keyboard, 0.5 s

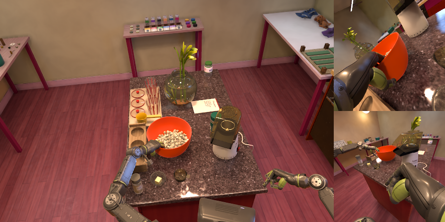R 394 1123 694, -71 68 -15, -37 -19 91, 0, tips 21 44 80, 18 47 124, 6 44 75, -10 40 66, -23 39 60. L -132 1248 1025, 24 92 30, -67 38 -64, 35, tips 15 -22 124, 21 -74 125, 5 -72 125, -13 -70 121, -27 -72 109. Base. Camera 2267, -5 66 75, 100 7 0

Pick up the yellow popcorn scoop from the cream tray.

L> a1 r10 s1 x2 index 0 1 0
